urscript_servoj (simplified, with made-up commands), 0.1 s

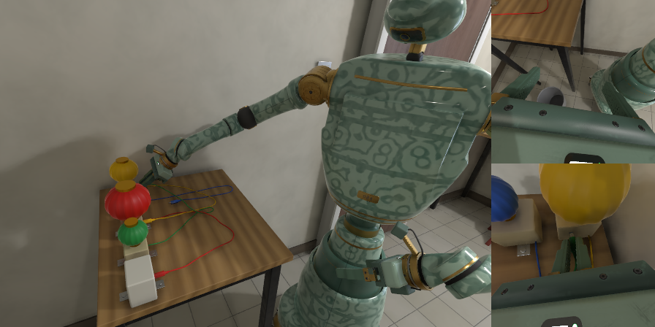R joints -9 57 10 70 40 -37 -149, 389 -747 45, 52 -52 -68, -49 -83 27, 11. L joints 45 39 -65 103 -105 68 -99, 369 35 95, -19 -74 -64, -86 44 -25, 110. Torso joints 368. Base. Camera 901 33 584, -76 -47 -45, -55 83 6
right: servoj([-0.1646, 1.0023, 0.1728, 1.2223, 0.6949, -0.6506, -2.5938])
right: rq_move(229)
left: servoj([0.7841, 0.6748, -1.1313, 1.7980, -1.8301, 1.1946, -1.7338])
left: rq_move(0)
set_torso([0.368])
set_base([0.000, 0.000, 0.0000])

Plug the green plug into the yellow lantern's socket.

right: servoj([-0.1270, 1.0083, 0.1431, 1.1919, 0.7074, -0.6428, -2.6108])
right: rq_move(255)
left: servoj([0.7844, 0.6740, -1.1315, 1.7969, -1.8299, 1.1950, -1.7342])
set_base([0.000, 0.000, -0.0001])
